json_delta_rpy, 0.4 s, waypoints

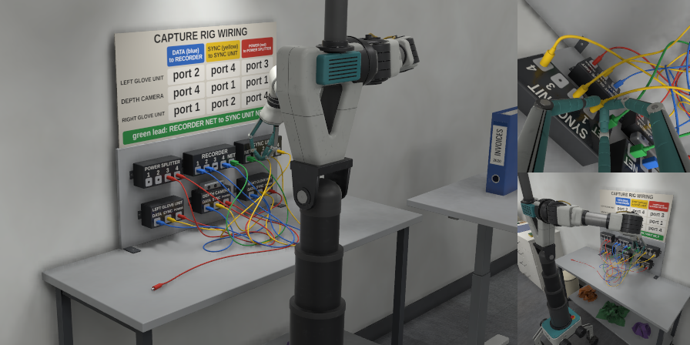R 581 -396 211, 36 -6 -93, -26 95 -16, 4, tips 0 -12 198, 2 5 195, -6 5 197. Base. Camera -1193 1428 843, 68 -69 -26, -71 -70 1

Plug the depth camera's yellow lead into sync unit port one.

{"arm": {"position": {"x": 16.1, "y": 0.8, "z": 3.2}, "rotation": {"roll": 0.0, "pitch": -0.3, "yaw": 0.1}, "grip": 0.21, "thumb": {"thumb_x": 0.0, "thumb_y": 28.4, "thumb_z": -11.9}, "index": {"index_x": -27.0, "index_y": -19.7, "index_z": -16.1}, "middle": {"middle_x": 30.9, "middle_y": -19.5, "middle_z": -18.1}}, "base": {"forward": -0.2, "left": 0.0, "turn_left": 0.0}}
